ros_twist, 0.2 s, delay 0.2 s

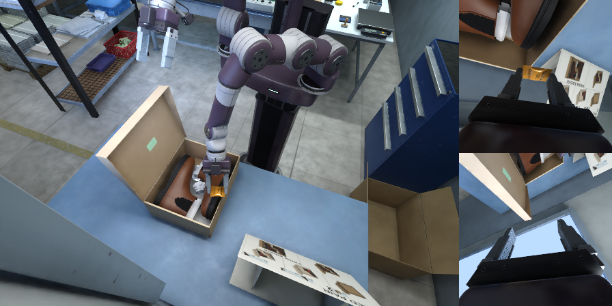R 483 -163 1379, 59 15 -80, -5 99 16, 86. L 530 87 982, 44 36 -83, -54 84 7, 51. Base. Camera 832 322 1727, -50 -32 -80, -58 82 4

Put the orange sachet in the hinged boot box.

right_twist: {linear: {x: 0.000, y: 0.000, z: 0.000}, angular: {x: 0.00, y: 0.00, z: 0.00}}
right_gripper: {position: 0.086}
left_twist: {linear: {x: 0.093, y: -0.230, z: -0.042}, angular: {x: -0.06, y: -0.09, z: -0.52}}
left_gripper: {position: 0.050}
cmd_vel: {linear: {x: 0.000, y: 0.000}, angular: {z: 0.00}}
